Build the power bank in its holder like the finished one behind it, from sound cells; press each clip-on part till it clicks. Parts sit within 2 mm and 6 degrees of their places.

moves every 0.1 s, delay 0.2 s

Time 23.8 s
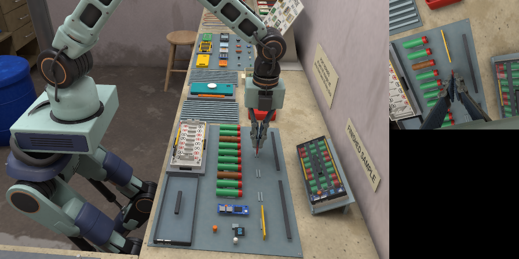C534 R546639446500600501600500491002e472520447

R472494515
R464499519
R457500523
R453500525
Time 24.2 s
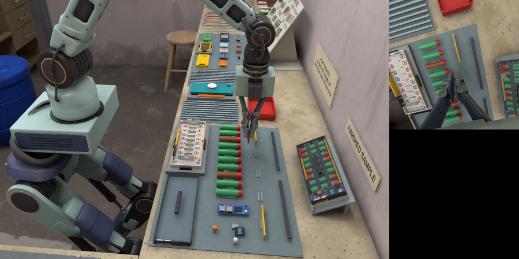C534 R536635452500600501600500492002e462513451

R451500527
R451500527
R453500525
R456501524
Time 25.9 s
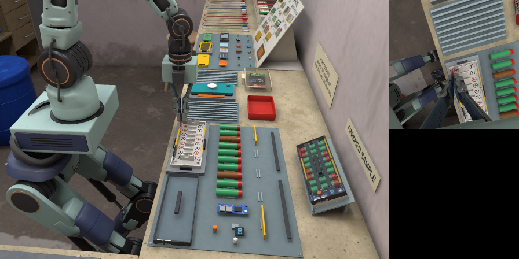C534 R491639474499600501600501491002e436502462

R499504500500500499500
R500503500
hold
hold
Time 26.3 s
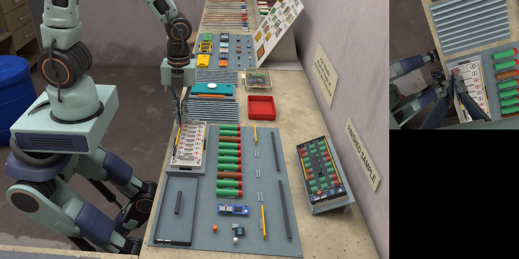C534 R490641474500600501600500491002e437502462

hold
R500502500
R500503500
R500504500
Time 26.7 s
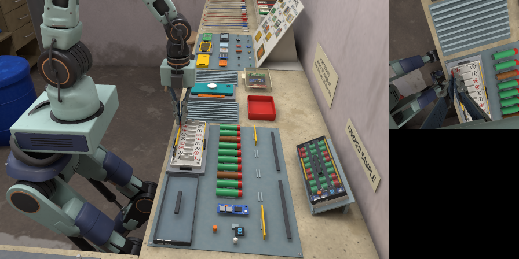C534 R490641474500600501600500491002e437502462

R500503500
R500502500
hold
hold
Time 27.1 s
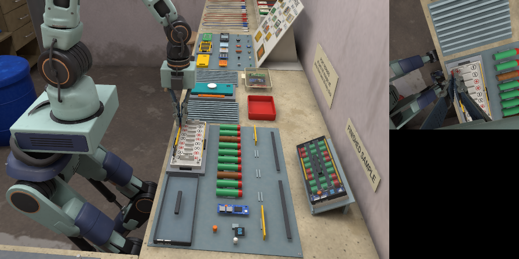C534 R491642474500600501600500491002e438502461

R500502500500500500510
R500502500500500500508
hold
hold
R500499500
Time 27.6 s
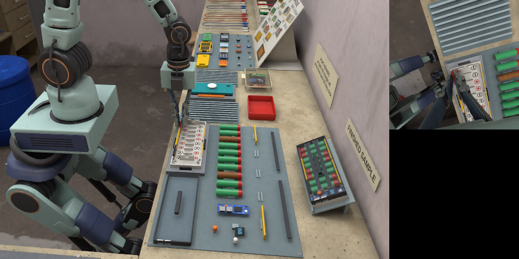C534 R491643474500600501600500491014e439503461

R500496500
R500493500
R501490500
R503488500
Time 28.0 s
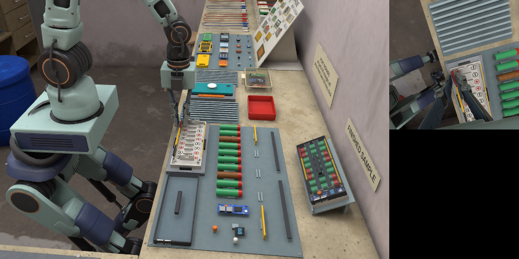C534 R491642474500600501600500491014e437502462

R509491498
R516496497
R526499496
R535500495
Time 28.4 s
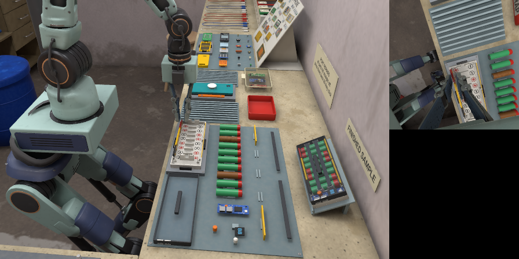C534 R495637474500600501600500491014e437502461

R543501494
R548501494
R552500493
R552500492
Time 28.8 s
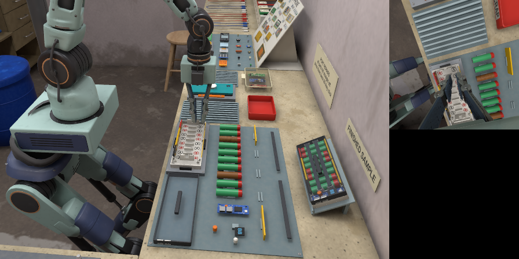C534 R513637472500600501600501491014e451507458

R551501493
R549502494
R542505494
R535507495
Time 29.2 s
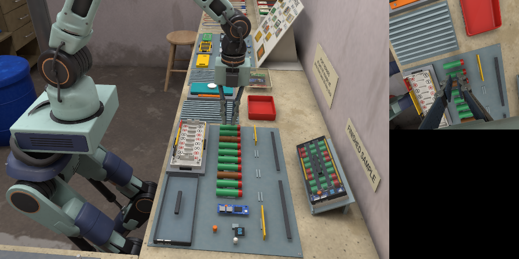C534 R533638469499600501600501491014e466515456

R525508496
R516508498
R509506499
R503504500500500500500
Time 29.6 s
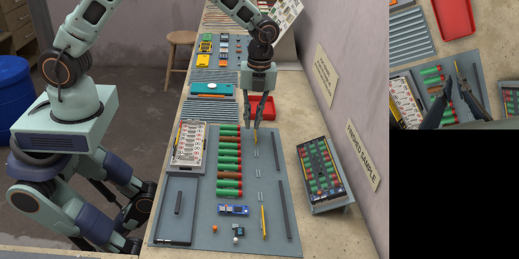C534 R546641467499600501600501491014e476522454

R501501500
hold
hold
R500504500
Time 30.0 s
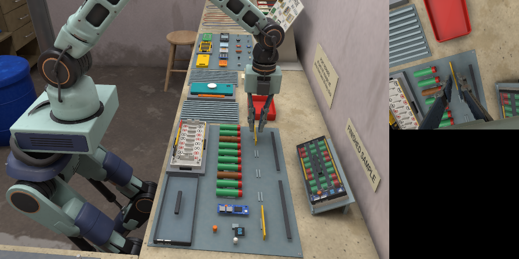C534 R548642467499600501600501491014e477523454

R499507500
R499508500
R500507500
R500505500
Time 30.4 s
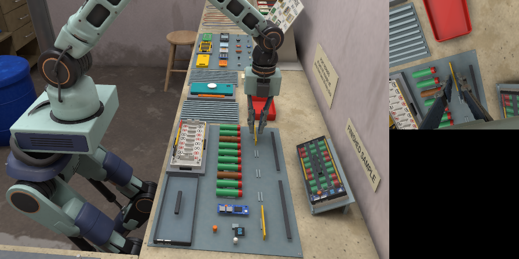C534 R548645467499600501600501491014e477524454

R500502500
hold
hold
hold
R500500500500499500486
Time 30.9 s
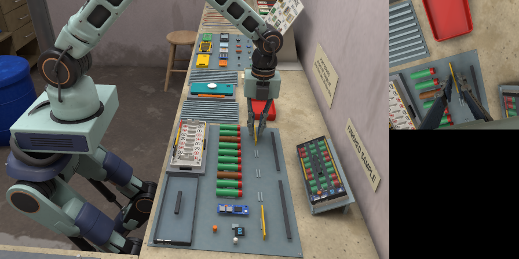C534 R548646467499600501600501491014e478524454

hold
hold
hold
hold
hold
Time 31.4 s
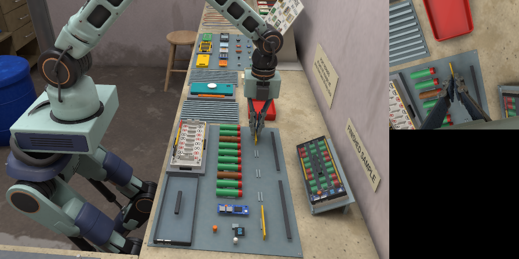C534 R548646467499600501600501492002e478524454

R500497500
R500493500
R500487500500501500500
R500481500
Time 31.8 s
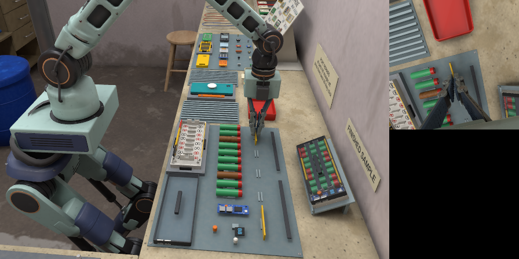C534 R548645467499600501600501492002e477524454

R498480500500504500500
R496482498500509500500
R492488496500516501500
R489494495500524500500
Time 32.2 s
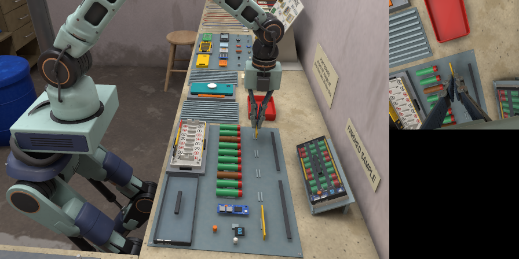C534 R547637467500600501599500487002e473520455

R485499493500532500500
R481500491499539501500
R479500489500543501500
R479500490500545501500
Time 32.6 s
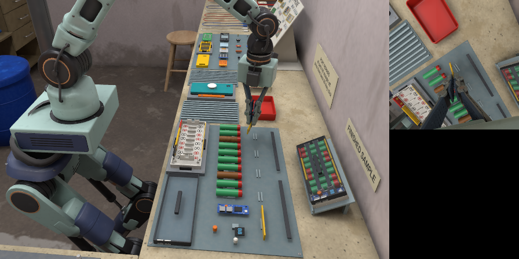C534 R542635464500600501585501448002e468516457

R478499489500547501500
R479500489499546501500
R479500489499546501500
R479500490500547501500
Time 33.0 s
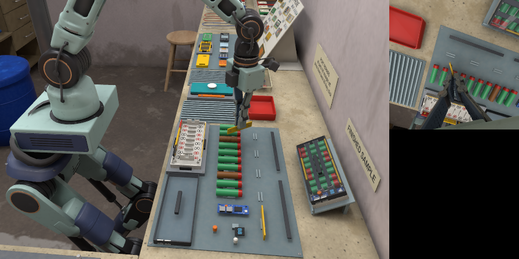C534 R532635459500600501532501405002e462512460

R478500489500547500500
R477500489500547501500
R478500489500547501500
R479500490499547501500
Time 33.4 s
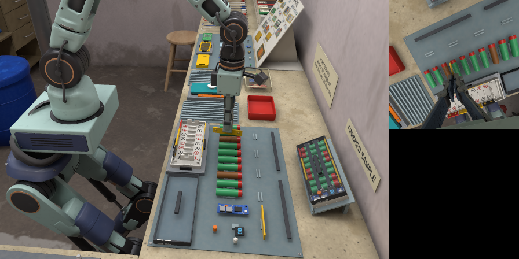C534 R522635454500600501454501411002e455508462

R478500490499546501500
R479500490500544501500
R481502490500541501500
R484503492499535501500
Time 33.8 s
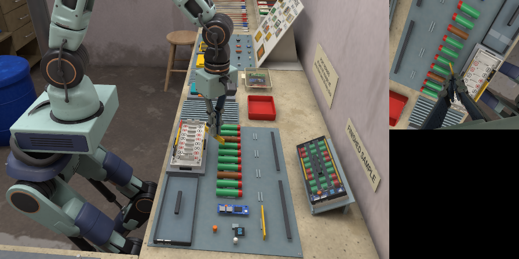C534 R513635450500600501411500454002e449506464

R488505494499527501500
R492506496500518500500
R495506497500511500500
R498504498500505500500
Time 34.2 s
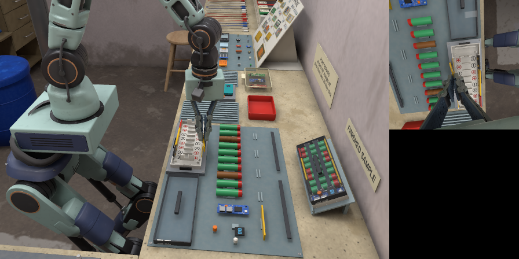C534 R507637446499600501400499501002e447505464

hold
R500500500500500500500
hold
hold
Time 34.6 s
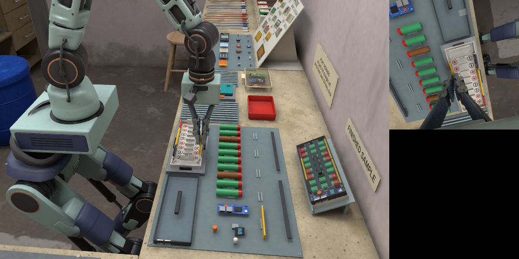C534 R506638446499600501400499509002e448505464

hold
R500502499499500500500
R501505499498500500500
R501506499
R501506500
R500504500
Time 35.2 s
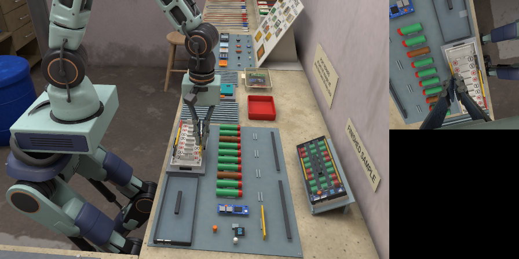C534 R506640445499600499400499508002e449506465

R500502500
R500501500
hold
hold
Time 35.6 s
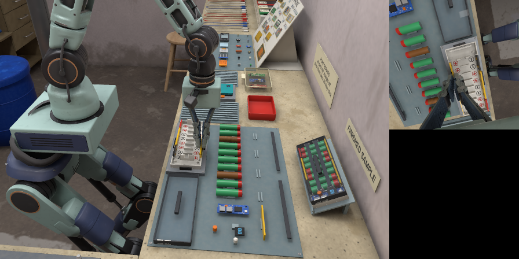C534 R506641445499600499400500508002e450506465

R500502500
R500504500
R500504500
R500503500
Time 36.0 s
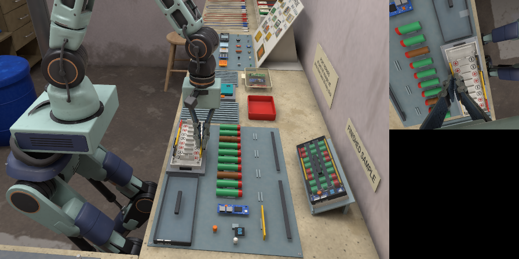C534 R506642445499600499400499509002e451507465

hold
R500501500
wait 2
R500501500500500500510
R500501500500500500508
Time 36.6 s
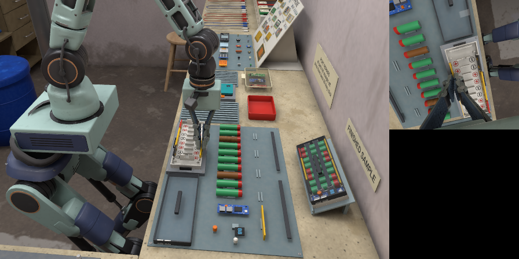C534 R506642445499600499400500509002e452507465

hold
hold
R500497499
R500492499
